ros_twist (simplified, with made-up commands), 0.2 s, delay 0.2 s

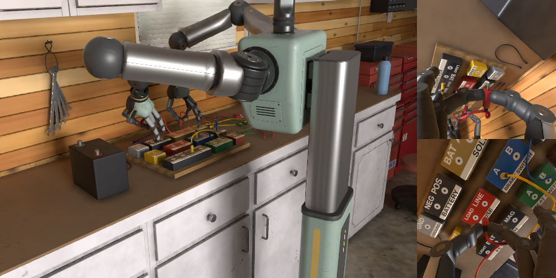R 546 -167 169, -5 -1 -100, -91 -40 4, 5, tips 0 -14 144, 23 78 145, 0 9 146, -23 78 145. L 530 114 215, 37 -38 -85, 92 26 28, 5, tips 0 13 128, 23 -78 145, 0 -9 130, -23 -78 145. Base. Camera -381 1207 658, 47 -82 -33, -87 -49 -2

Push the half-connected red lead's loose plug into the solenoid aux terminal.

right_twist: {linear: {x: 0.003, y: 0.003, z: -0.080}, angular: {x: -0.02, y: -0.02, z: 0.00}}
right_gripper: {position: 0.000}
right_thumb: {thumb_x: 0.000, thumb_y: 0.000, thumb_z: 0.000}
right_index: {index_x: 0.000, index_y: 0.000, index_z: 0.000}
right_middle: {middle_x: 0.000, middle_y: 0.000, middle_z: 0.000}
right_ring: {ring_x: 0.000, ring_y: 0.000, ring_z: 0.000}
left_twist: {linear: {x: 0.104, y: -0.091, z: 0.026}, angular: {x: -0.32, y: -0.36, z: -0.38}}
left_gripper: {position: 0.000}
left_thumb: {thumb_x: 0.000, thumb_y: 0.000, thumb_z: 0.000}
left_index: {index_x: 0.000, index_y: 0.000, index_z: 0.000}
left_middle: {middle_x: 0.000, middle_y: 0.000, middle_z: 0.000}
left_ring: {ring_x: 0.000, ring_y: 0.000, ring_z: 0.000}
cmd_vel: {linear: {x: 0.000, y: 0.000}, angular: {z: 0.00}}
